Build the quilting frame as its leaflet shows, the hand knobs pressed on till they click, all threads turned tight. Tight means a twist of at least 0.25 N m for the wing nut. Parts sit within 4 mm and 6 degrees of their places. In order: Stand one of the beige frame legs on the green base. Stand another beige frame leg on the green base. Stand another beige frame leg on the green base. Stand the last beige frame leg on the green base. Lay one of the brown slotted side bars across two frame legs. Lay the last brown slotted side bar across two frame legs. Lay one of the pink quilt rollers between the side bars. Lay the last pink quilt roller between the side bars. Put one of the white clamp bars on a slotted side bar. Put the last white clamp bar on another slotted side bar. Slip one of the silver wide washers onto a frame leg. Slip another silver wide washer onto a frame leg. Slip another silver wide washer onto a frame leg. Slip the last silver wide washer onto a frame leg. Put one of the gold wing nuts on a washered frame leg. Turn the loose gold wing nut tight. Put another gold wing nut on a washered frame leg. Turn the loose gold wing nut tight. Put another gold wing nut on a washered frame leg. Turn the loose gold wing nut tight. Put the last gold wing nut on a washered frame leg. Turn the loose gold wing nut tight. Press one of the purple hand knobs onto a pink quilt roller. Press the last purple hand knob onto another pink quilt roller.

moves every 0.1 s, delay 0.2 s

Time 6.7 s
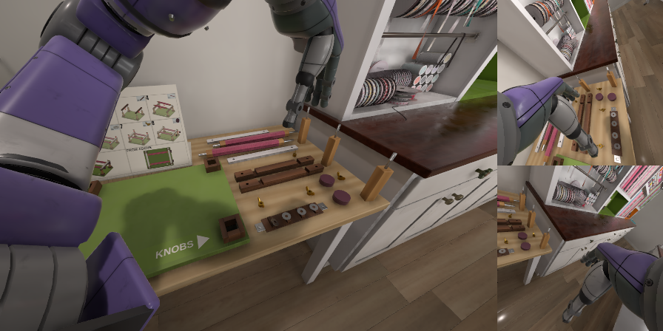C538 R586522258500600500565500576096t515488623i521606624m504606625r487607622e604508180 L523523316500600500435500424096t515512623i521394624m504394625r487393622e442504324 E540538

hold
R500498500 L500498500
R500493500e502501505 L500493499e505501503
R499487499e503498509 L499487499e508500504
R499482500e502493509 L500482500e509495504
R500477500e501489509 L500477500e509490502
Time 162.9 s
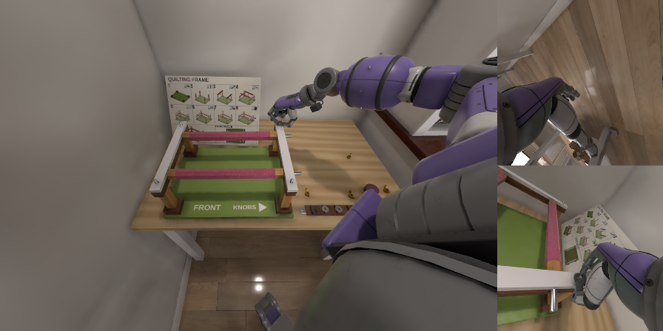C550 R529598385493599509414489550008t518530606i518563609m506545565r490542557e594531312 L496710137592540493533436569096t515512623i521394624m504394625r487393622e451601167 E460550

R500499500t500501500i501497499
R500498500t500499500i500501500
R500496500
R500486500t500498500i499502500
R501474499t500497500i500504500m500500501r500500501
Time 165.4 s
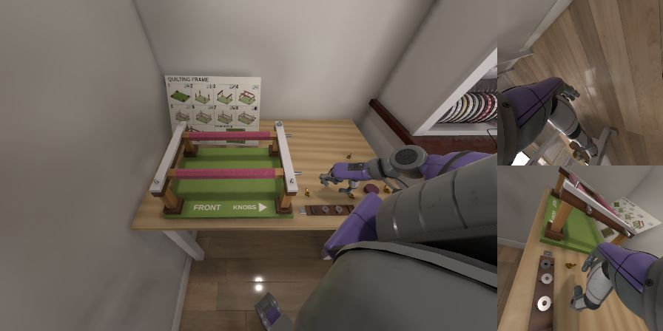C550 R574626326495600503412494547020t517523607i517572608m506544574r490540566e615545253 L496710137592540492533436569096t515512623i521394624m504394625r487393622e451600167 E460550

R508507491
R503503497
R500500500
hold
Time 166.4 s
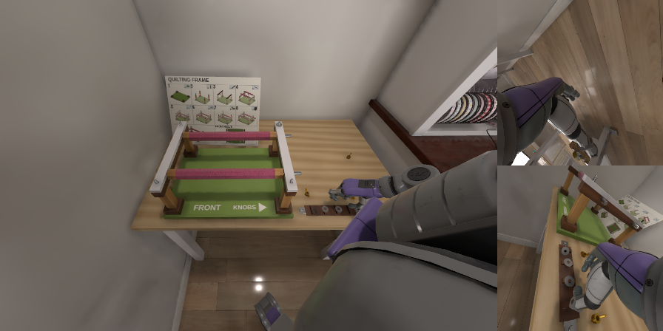C550 R580633318495600503412495547021t517522607i517572608m506544574r490540566e615542250 L496710137592540493533436569096t515512623i521394624m504394625r487393622e451601168 E460550

R498512498
R499509499
R500506500
hold
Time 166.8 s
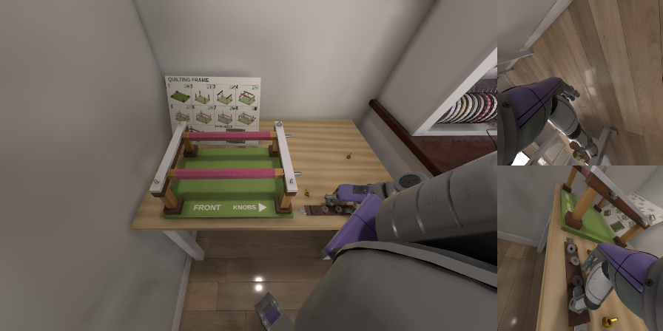C550 R578639316496600502412495547022t517521607i517573608m506544574r490540566e615546251 L496710137592540493533436569096t515512623i521394624m504394625r487393622e451601168 E460550

hold
R501502500500499500500t500503500i500497500
Rt500505500i500495500
Rt500505500i501495500
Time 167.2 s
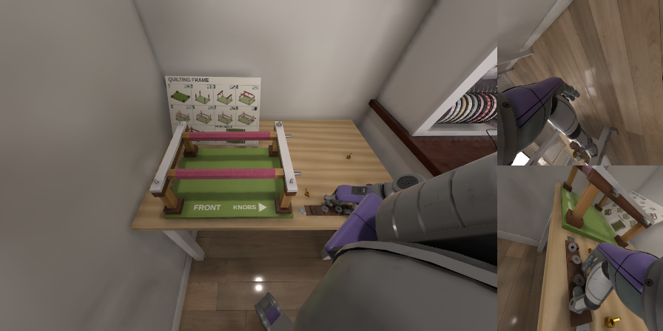C550 R578640316496600502412495547023t517521607i517573608m506544574r490540566e615546251 L496710137592540493533436569096t515512623i521394624m504394625r487393622e451601168 E460550

Ri501495500
Rt500503500i501495500
Rt500503500i500495500
Rt500504500i500495500
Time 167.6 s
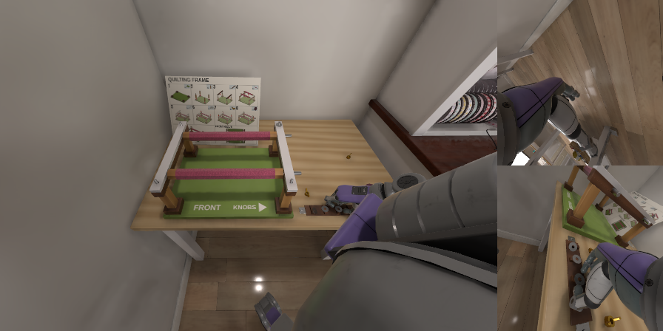C550 R579640316497600502411496546017t517524607i518567608m506544574r490540566e615546251 L496710137592540493533436569096t515512623i521394624m504394625r487393622e451601168 E460550

Rt500504500i500495500
Rt500505500i501495500
Rt500501499i500498499
Rt500503498i501496497m500500497r500500497
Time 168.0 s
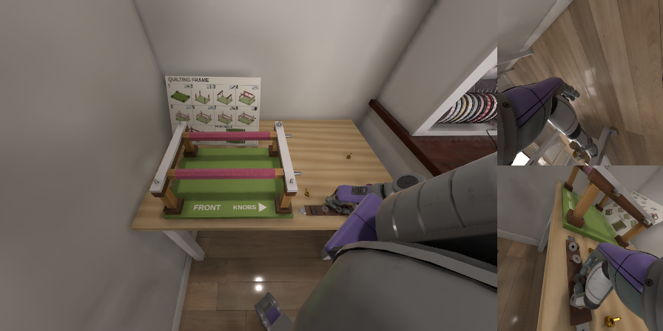C550 R579640316496600502411496546010t517527607i518561609m506543574r490540566e615546251 L496710137592540493533436569096t515512623i521394624m504394625r487393622e451601168 E460550

hold
Rt501504499i501495498m500500497r500500497
Rm500500497r500500497
hold
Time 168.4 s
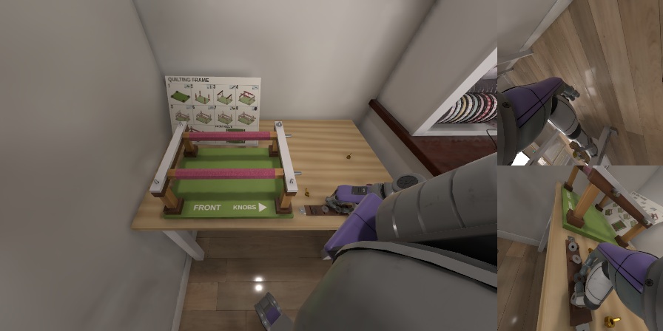C550 R579640316496600502411496546009t517529606i518561608m506544571r490540563e615547251 L496710137592540493533436569096t515512623i521394624m504394625r487393622e451601168 E460550

Rt500502499m500500497r500500497
hold
R500500499m500500497r500501498
R500487499
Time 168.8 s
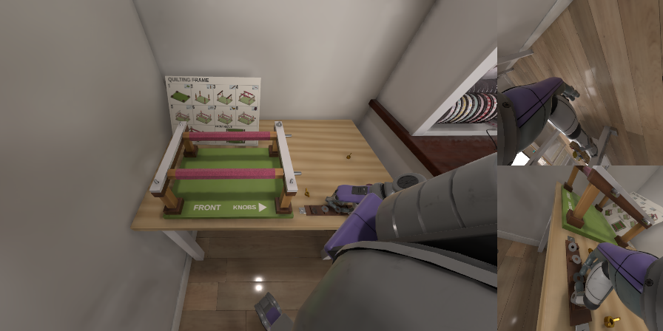C550 R579640316496600502411495546008t518530606i518561608m506544568r490540560e615547251 L496710137592540493533436569096t515512623i521394624m504394625r487393622e451601168 E460550

R500471500e505472500
R500457500m500501499r500501499e506458500
R499449500e504456494
R499445500e500462488
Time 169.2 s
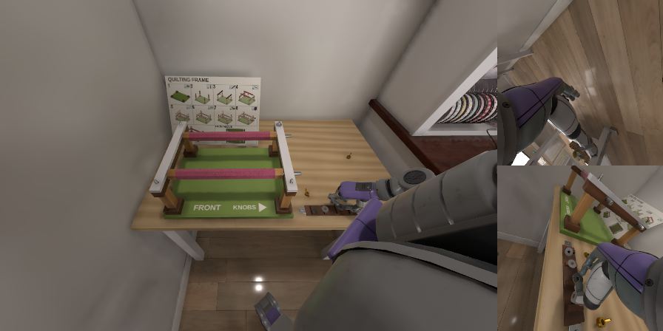C550 R579632316496600502411495546007t518530606i518560608m506544566r490541558e616541251 L496710137592540493533436569096t515512623i521394624m504394625r487393622e451601168 E460550

R498443501500501500500e498464484
R495444502
R490446505
R481451510
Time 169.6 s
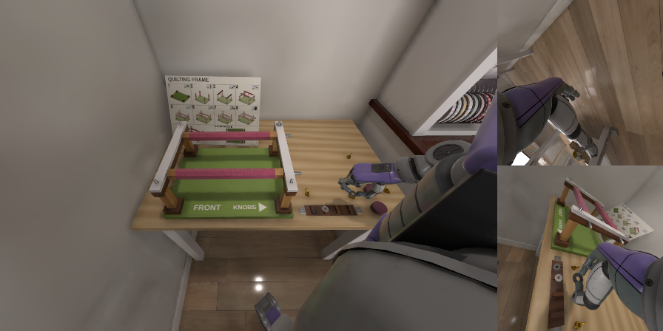C550 R578609316497600503412496547007t518530606i518560608m506545565r490542558e616525247 L496710137592540493533436569096t515512623i521394624m504394625r487393622e451601167 E460550

R471458515
R461469519
R455480522
R451490525
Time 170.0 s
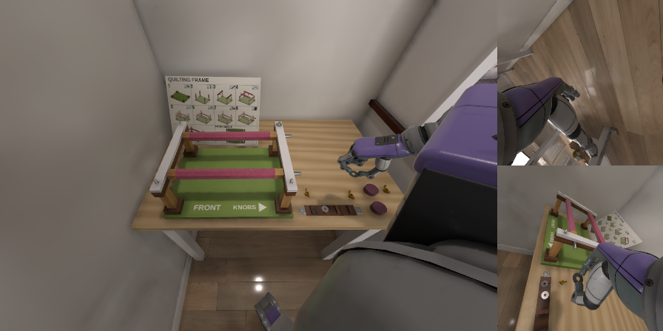C550 R569590321497600503412496547007t518530606i518560608m506545565r490542558e615513247 L496710137592540493533436569096t515512623i521394624m504394625r487393622e451601168 E460550

R451497526t500500499r500500501
R450500526500501500500m500500501
R450500525t500501499e480484560
R450500524t500503499i501495498m501500500r500500499e477488557
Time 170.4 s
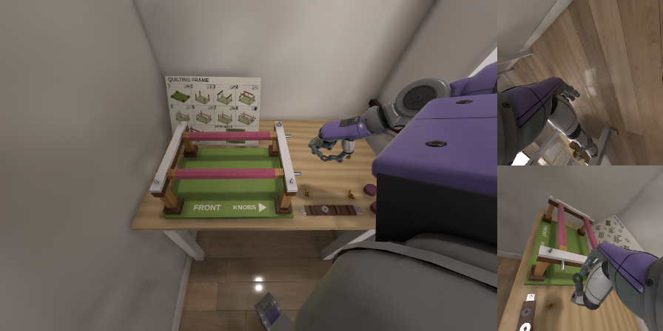C550 R549587331497600502412496547007t518530606i518560608m506545565r490542558e613506266 L496710137592540493533436569096t515512623i521394624m504394625r487393622e451601168 E460550

R448501525501500501500m500500499e476497555
R449501526
R450500526t500503498
R451499526
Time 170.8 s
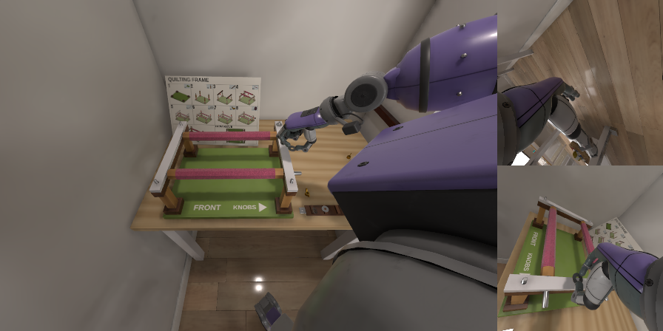C550 R526587342497600502412497547006t518531607i519560608m506545565r490542557e602503295 L496710137592539492533436569096t515512623i521394624m504394625r487393622e451601167 E460550

R451500526
R451500526
R451500526501501500500
R450500527e458573530
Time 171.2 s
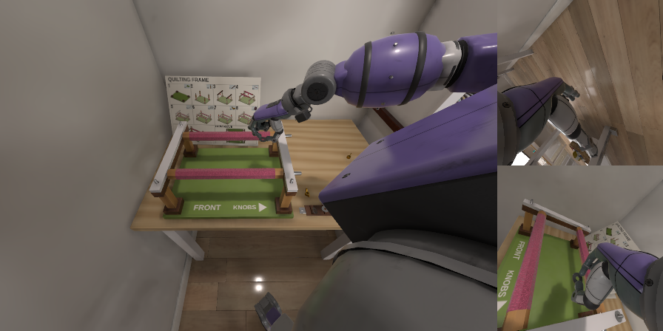C550 R505587353497600502412496547006t518531607i518560609m506545565r490542557e595526311 L496710137592540492533436569096t515512623i521394624m504394625r487393622e451601167 E460550

R451500526
R450500525501500500500
R450500524
R450500525
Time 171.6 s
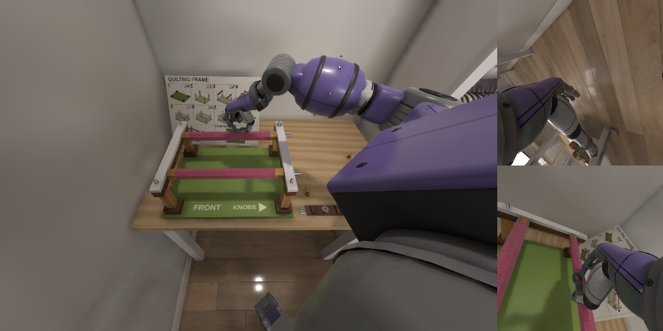C550 R485587364496600501413496548006t518532606i518560609m506545565r490542557e576551322 L496710137592540492533436569096t515512623i521394624m504394625r487393622e451601167 E460550

R450500526
R450500526
R451500525
R450500526
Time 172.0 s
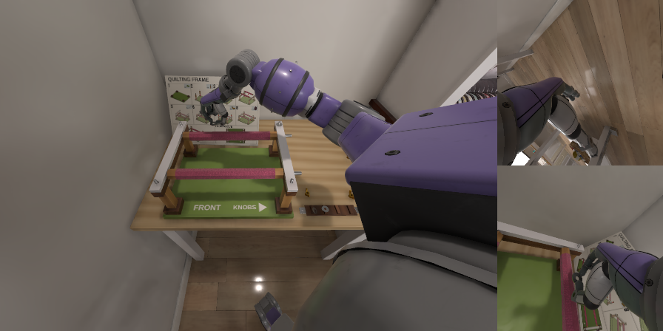C550 R467587373496600501413496549006t518532606i518560609m506545565r490542557e557557328 L496710137592540492533436569096t515512623i521394624m504394625r487393622e451601167 E460550

R450501526
R452504525
R457508523502501500500
R472514516
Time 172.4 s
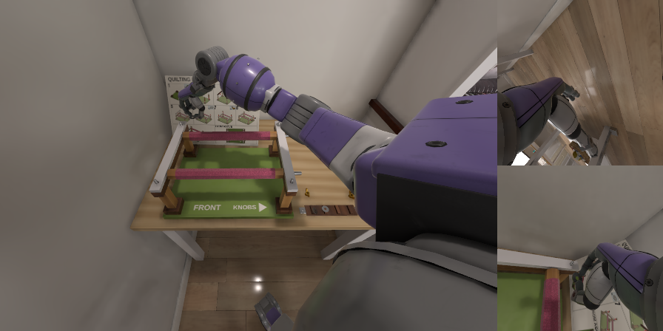C550 R446588383496600500413497548006t518532606i518560609m506545565r490542557e532556330 L496710137592540493533436569096t515512623i521394624m504394625r487393622e451601167 E460550

R487518509
R498514505
Rt499501499i500495498
R501500501t499500499i500496498m500500501r500500501
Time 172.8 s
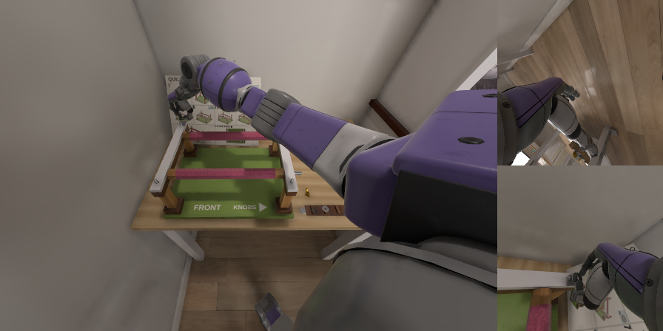C550 R436594388496600501413496549005t518532606i518560609m506545565r490542557e514552328 L496710137592540493533436569096t515512623i521394624m504394625r487393622e451601167 E460550

Rm500500502r500500502
hold
Rm500499502r500499502
hold
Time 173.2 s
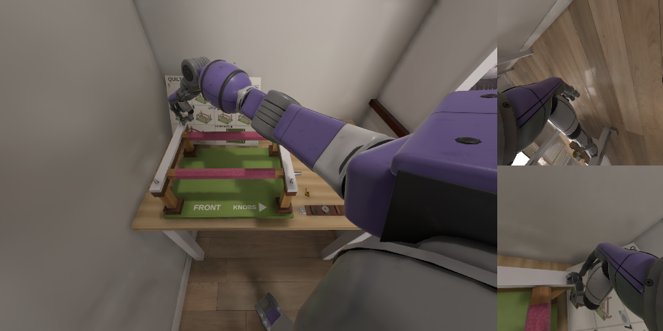C550 R436594388496600502413496549006t518531606i518559608m506544566r490542559e515553328 L496710137592540493533436569096t515512623i521394624m504394625r487393622e451601167 E460550

hold
R499500499501500499500
R498499497503500497500
R496498495505500496500
R496498494505499496500
R496499494505499495500
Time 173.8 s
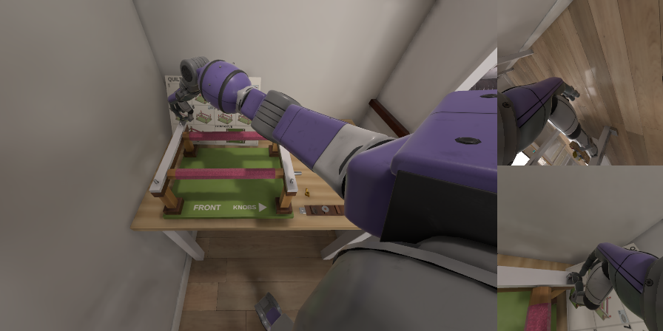C550 R436594388499600505413496549006t518531606i518559608m506543567r490541560e515553328 L496710137592540493533436569096t515512623i521394624m504394625r487393622e451601167 E460550

R497498494505500495500
R497499496
R499502498
R500504500
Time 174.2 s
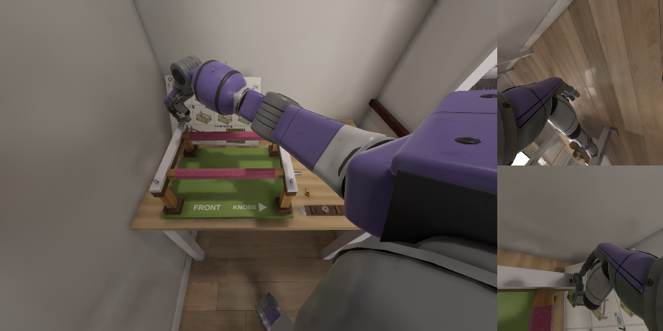C550 R435593386505599511412498548006t518531606i518559608m506543567r490541560e514553327 L496710137592540493533436569096t515512623i521394624m504394625r487393622e451601167 E460550

R500503500
R500502500
R500502500
R500503500
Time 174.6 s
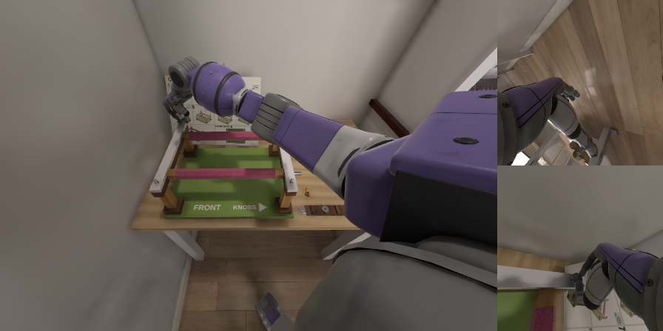C550 R434594385505599512413499549006t518531606i518559608m506543567r490541560e514554327 L496710137592540493533436569096t515512623i521394624m504394625r487393622e451601167 E460550

R500504500
R500500500
hold
hold
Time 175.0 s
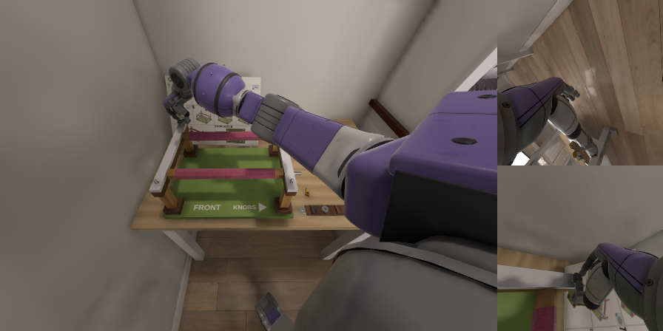C550 R434595386505599512413498548006t518530606i518559608m506543567r490541560e514554327 L496710137592540493533436569096t515512623i521394624m504394625r487393622e451601167 E460550

hold
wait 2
R499501499
hold
R500501499
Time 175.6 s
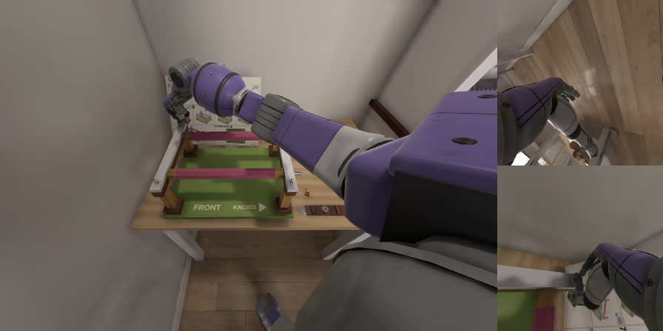C550 R434595385505599512413499548006t518530606i518559608m506543567r490541560e514554327 L496710137592540493533436569096t515512623i521394624m504394625r487393622e451601167 E460550

R502501500
hold
R502501501
R501501502
